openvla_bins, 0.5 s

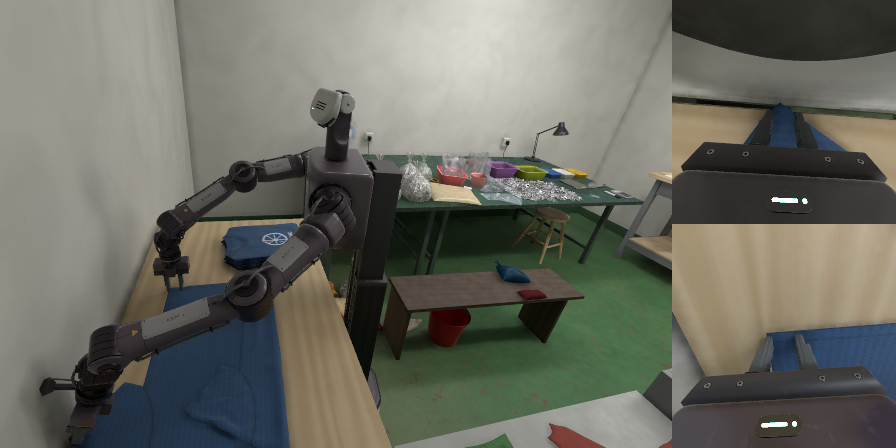R -590 232 1249, -10 88 46, 96 -4 27, 31. L -586 474 783, -45 83 32, -25 -47 85, 30. Base. Camera 852, 9 -88 -46

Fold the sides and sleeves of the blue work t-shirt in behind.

131 128 129 129 128 127 43 128 128 129 128 126 127 46 128 128 128
